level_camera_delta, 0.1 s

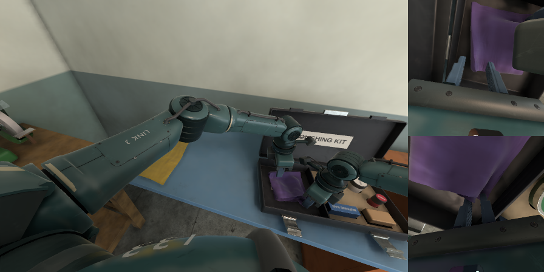R 366 512 233, 1 100 0, 83 -1 56, 17. L 289 471 344, 21 98 3, -18 7 -98, 40. Base. Head 20 41. Camera 530, 0 66 75, 100 0 0

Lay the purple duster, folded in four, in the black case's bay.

R500502499499500500500 L485480476499487504500 B500500500 E499500
